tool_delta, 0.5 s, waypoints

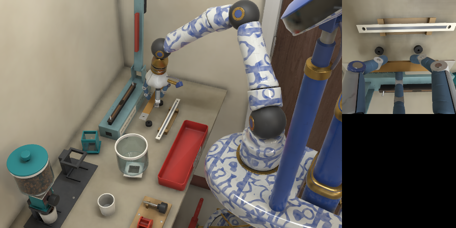R -76 1147 1237, -14 99 4, -78 -8 -63, 46, tips 0 -35 147, 31 17 147, -19 11 152. Base. Camera 2022, -1 71 71, 100 1 0

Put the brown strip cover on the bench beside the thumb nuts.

R508495558500500500485t500501500i499501500m505497498 B500500500
